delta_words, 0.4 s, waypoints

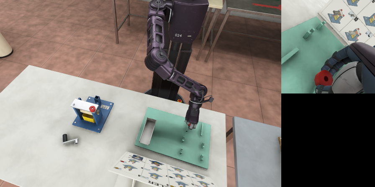R 296 805 403, 0 100 0, -21 -1 -98, 22, tips 13 22 104, 19 56 105, 5 56 105, -8 34 49, -18 33 44. Base. Camera 860, 2 80 60, 100 -3 0

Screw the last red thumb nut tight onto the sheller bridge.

R left 84 up 53 away 3 tipaway 0 close 15t501520494i499489497m499490497r500501498l500501499 B500500500
